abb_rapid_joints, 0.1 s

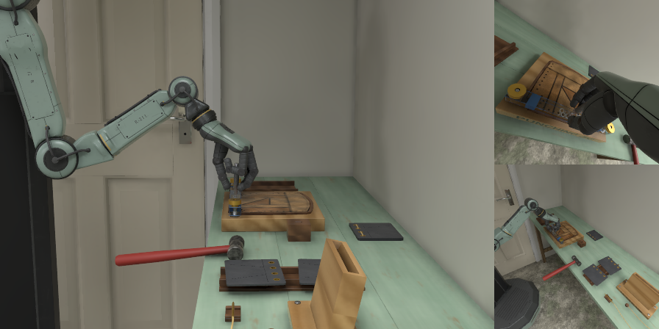R joints -61 6 117 -12 -88 16, 350 434 904, 0 -1 -100, 76 66 0, 19, tips 20 37 148, 31 76 150, 8 76 149, -14 48 79. Torso joints 664. Base. Camera 1588 -480 1210, -78 60 -16, 61 79 0
MoveAbsJ [-60.8,6.4,116.8,-12.0,-88.2,16.4], vmax, fine, tool0;
g_MoveTo 19.2;
Set_thumb [19.7,37.5,148.1];
Set_index [30.7,75.8,149.6];
Set_middle [8.3,75.8,149.5];
Set_ring [-13.7,48.2,79.4];
Set_torso [664.1];
Set_base [0.0,0.0,0.0];

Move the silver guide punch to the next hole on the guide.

MoveAbsJ [-60.8,6.4,116.8,-12.0,-88.1,16.4], vmax, fine, tool0;
g_MoveTo 17.4;
Set_thumb [19.6,38.2,148.3];
Set_index [30.7,73.5,150.1];
Set_middle [8.3,73.5,149.9];
Set_ring [-13.7,48.3,79.8];
Set_base [-0.2,0.0,0.0];
